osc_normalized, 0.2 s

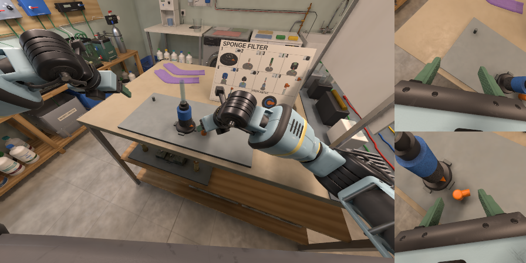R 572 -22 77, 53 30 -79, 49 -87 0, 73. L 594 312 192, 63 8 -77, 11 -99 -2, 80. Camera 198 4 447, 67 3 -74, 5 -100 0

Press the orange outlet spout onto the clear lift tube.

[0.000, -0.002, -0.009, 0.000, 0.000, 0.000, -0.32, 0.000, 0.000, 0.000, 0.000, 0.000, 0.000, -0.45]
